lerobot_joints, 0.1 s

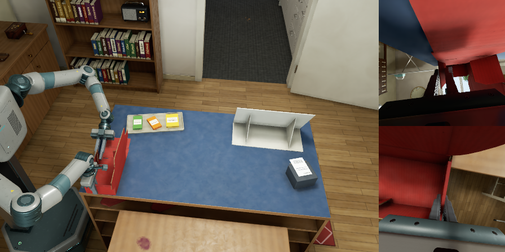R joints 90 32 -106 112 -96 75 -101, 541 -122 25, 0 0 -100, 3 -100 0, 9. L joints 53 57 -83 112 -43 30 -83, 490 83 39, 2 -94 -34, 100 4 -3, 18. Torso joints 725. Base. Camera 1117 -955 1429, -7 69 -72, 99 11 1
{"right_j1.pos": 90.4, "right_j2.pos": 31.6, "right_j3.pos": -105.9, "right_j4.pos": 111.6, "right_j5.pos": -95.8, "right_j6.pos": 75.4, "right_j7.pos": -101.2, "right_grip.pos": 7, "left_j1.pos": 53.4, "left_j2.pos": 56.9, "left_j3.pos": -83.1, "left_j4.pos": 112.0, "left_j5.pos": -42.6, "left_j6.pos": 30.1, "left_j7.pos": -82.7, "left_grip.pos": 14, "t1.pos": 724.8, "forward.pos": 0.0, "left.pos": 0.0, "turn_left.pos": 0.0}

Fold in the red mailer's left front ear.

{"right_j1.pos": 90.4, "right_j2.pos": 31.6, "right_j3.pos": -105.9, "right_j4.pos": 111.6, "right_j5.pos": -95.8, "right_j6.pos": 75.3, "right_j7.pos": -101.4, "right_grip.pos": 6, "left_j1.pos": 53.8, "left_j2.pos": 56.9, "left_j3.pos": -83.5, "left_j4.pos": 112.2, "left_j5.pos": -43.2, "left_j6.pos": 29.8, "left_j7.pos": -82.3, "left_grip.pos": 14, "t1.pos": 724.9, "forward.pos": 0.0, "left.pos": 0.0, "turn_left.pos": 0.0}
